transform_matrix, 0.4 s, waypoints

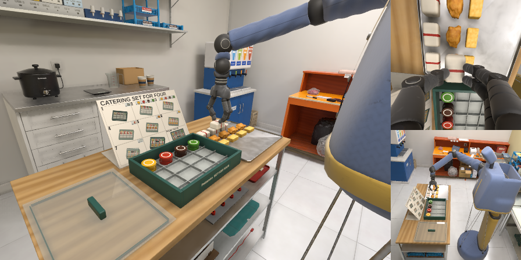R 742 -388 144, 1 0 -100, -100 -5 -1, 28, tips 0 -26 177, 15 25 179, -15 26 177. Base. Camera 132 407 471, 65 -66 -37, -71 -71 3
matrix: 0.050 -0.999 0.006 0.742 -0.999 -0.050 -0.003 -0.388 0.004 -0.006 -1.000 0.144; gripper: 0.028; thumb: 0.000 -0.026 0.177; index: 0.015 0.025 0.179; middle: -0.015 0.026 0.177
base: 0.000 0.000 0.000

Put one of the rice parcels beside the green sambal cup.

matrix: 0.059 -0.998 0.005 0.687 -0.998 -0.059 -0.002 -0.236 0.002 -0.005 -1.000 0.136; gripper: 0.013; thumb: 0.000 -0.012 0.172; index: 0.015 0.013 0.175; middle: -0.015 0.020 0.175
